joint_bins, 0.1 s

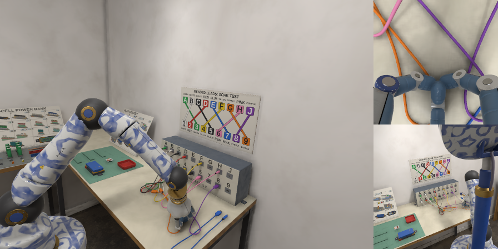R joints 16 32 -25 105 45 47 18, 503 -226 5, 30 17 -94, 7 -99 -15, 2, tips 0 -8 135, 11 8 136, 5 1 126. Torso joints 426. Base. Camera 30 -677 561, 70 67 -24, 70 -71 6

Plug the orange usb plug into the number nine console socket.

128 128 128 128 128 128 127 0 128 128 128 128 128 128 128 128 128 128 128 128 128
